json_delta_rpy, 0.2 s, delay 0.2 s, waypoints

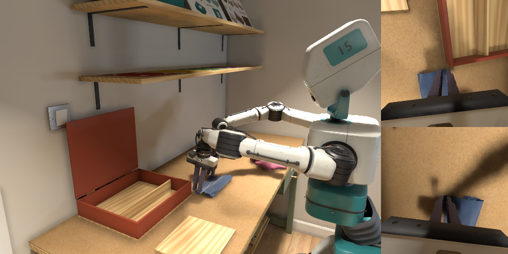R 606 -63 24, 17 0 -99, -99 -1 -17, 13. L 580 125 25, 17 0 -98, 98 2 17, 13. Base. Camera 30 1109 596, 49 -83 -25, -86 -51 -1

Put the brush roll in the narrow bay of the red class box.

{"right": {"position": {"x": 0.0, "y": 0.0, "z": 0.2}, "rotation": {"roll": -0.3, "pitch": 0.4, "yaw": -0.2}, "grip": 0.17}, "left": {"position": {"x": 0.7, "y": -0.4, "z": 0.6}, "rotation": {"roll": -0.2, "pitch": 0.5, "yaw": -0.1}, "grip": 0.18}}
